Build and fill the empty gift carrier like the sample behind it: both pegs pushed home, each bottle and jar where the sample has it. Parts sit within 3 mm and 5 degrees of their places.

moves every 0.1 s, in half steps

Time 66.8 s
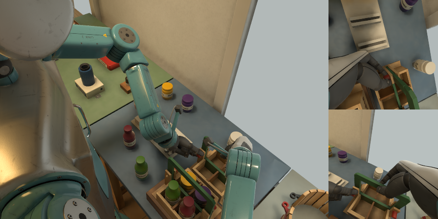C548 R549668358474591531575499566000t515538624i516555625m506545563e521637258 L531688369589542480532413462007t515469625i516440626m506455562e469615423

Lt500506500i499493500m500500502
Lt500506500i499491500m500501505
Lm500503506
Li500497500m500500505
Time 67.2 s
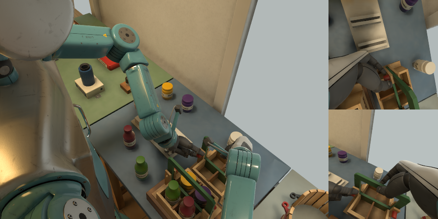C548 R549668358474591531575499566000t515538624i516555625m506545563e521637258 L531688369589542480532413462016t515475625i515432625m506456567e469615423

Lm500500503
Lm500500502
Li500501500m500500502
Lt500499500m500500502
Lm500500502
Lm500500502
Lm500500502
Rt501514495i502487495 L499500498m500500502
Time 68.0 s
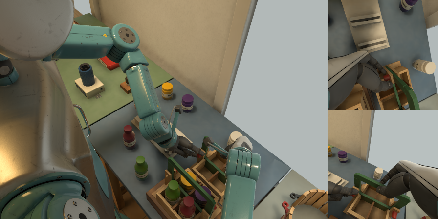C548 R549668358474591531575499566000t515538624i516555625m506545563e521637258 L531688369589542480532413462015t515475625i515431626m507457572e469615423

Rt500504499i500496499 L490498490m500500502
Rt500499500i500501500 L481496484497498500500t500501500i500499500
Rt500499500i500501500 L481496494491488502500
Rt500498500i500502500 L488494511486478501500
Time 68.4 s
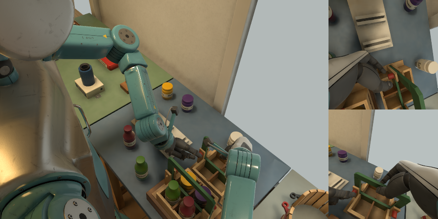C548 R549669357473591531575500566000t515536624i516557626m506545563e521638258 L528687367589542482534412466016t515475625i515431626m507457574e468616423

Rt500498500i500502500 L494496522480472500500t500501500
Rt500493500i499507500m500500502 L498498527478470501500t500502500i500499500
Rt500493500i499507500m500499505 L499496528478470501500
R500496500m500497506 L499496528477468500500i500498500
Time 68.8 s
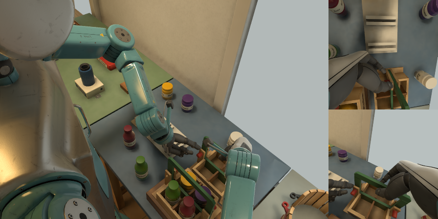C548 R549669357473591531575500566005t515533624i516561625m506545563e521638258 L527686372591540493539409484018t515477625i515430626m507457574e464618427

R498484501m500500505 L500498530477468500500
R498470497500496500500t500498500i500502500m500501504 L502498529477468500500t500502500i500498500
R490460483500488497500m500501504 L502496529478468501500
R480456467499478496500t500497501i500503500m500500502 L499496528478470501500t500502500i500498500
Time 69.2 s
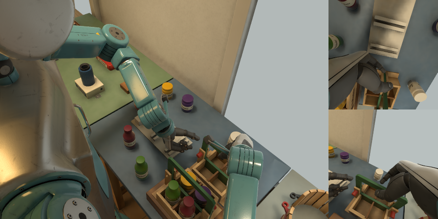C548 R548664356473592530573499568012t515528624i515566626m507544570e522636256 L527686380591541510540409512021t515478625i515428626m507457574e459620431

R473460453501470494500m500500502 L500496527477470500500
R468464447501464494500t500497500i500503500m500500502 L502496529477468500500t500502500
R465466444501462494500t500497500 L500496530478468501500i500499500
R465464444501462494500t500498500i500502500 L502496529478470501500t500502500i500498500
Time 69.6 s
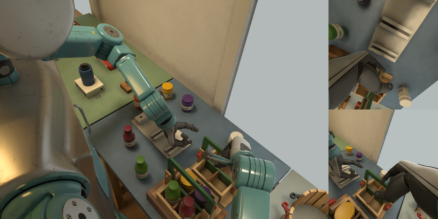C548 R542657346471593524557496582016t515525625i515569626m507544573e523628245 L527685386587544522535412533023t515480625i515427626m507457574e454622434

R465464444501462494500t500497500i499503500m500500501 L502498529478470501500
R465466444501462494500i500503500 L502496529478468501500t500502500
R465466444501462494500t501497500i500503500 L501496532477468500500
R464466445499462496500 L503496530477468500500t500502500i500499500
